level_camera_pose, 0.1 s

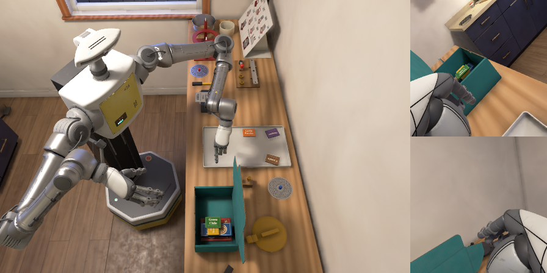R -177 861 393, 71 62 34, 52 -14 -84, 104, tips 9 -10 133, 25 112 135, 7 113 135, -11 113 131. L 70 1200 715, 3 100 -4, 22 3 97, 74, tips 9 10 133, 16 -112 134, 7 -47 80, -11 -43 71. Base. Camera 2194, 0 83 55, 100 0 0
R456715348571562534552486416104t500500500i500500500m500500500r500500500 L517800429503600496522503597074t500500500i500500500m500500500r500500500 B500500500

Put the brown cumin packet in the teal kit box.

L528803436505600492527506596074
